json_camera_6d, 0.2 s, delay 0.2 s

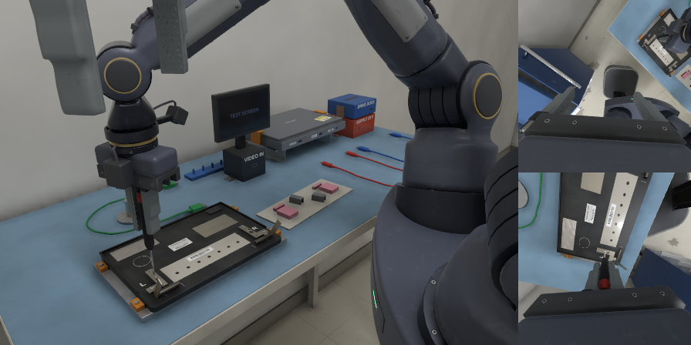R -168 75 602, 2 91 41, 88 17 -44, 15. L -80 -66 264, 3 91 40, 21 -40 89, 110. Base. Camera 435, -2 -91 -40
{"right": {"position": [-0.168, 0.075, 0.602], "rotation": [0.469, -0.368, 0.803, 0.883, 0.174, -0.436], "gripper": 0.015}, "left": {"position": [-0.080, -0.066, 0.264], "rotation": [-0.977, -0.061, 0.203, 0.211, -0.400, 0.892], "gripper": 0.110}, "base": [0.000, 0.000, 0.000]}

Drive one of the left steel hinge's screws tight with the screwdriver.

{"right": {"position": [-0.167, 0.075, 0.602], "rotation": [-0.456, -0.351, 0.818, 0.890, -0.201, 0.409], "gripper": 0.000}, "left": {"position": [-0.080, -0.066, 0.264], "rotation": [-0.977, -0.062, 0.203, 0.211, -0.399, 0.892], "gripper": 0.110}, "base": [0.000, 0.000, 0.000]}
